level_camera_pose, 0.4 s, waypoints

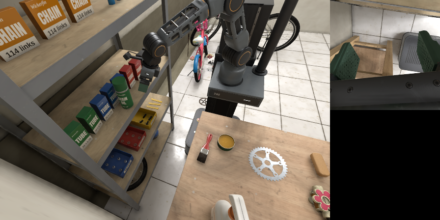R -129 465 579, -37 93 3, 8 0 100, 92. Camera 1577, -6 76 65, 100 7 0
R468616395463593503508500600092

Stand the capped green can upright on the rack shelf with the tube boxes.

R470616394463593503508500600092
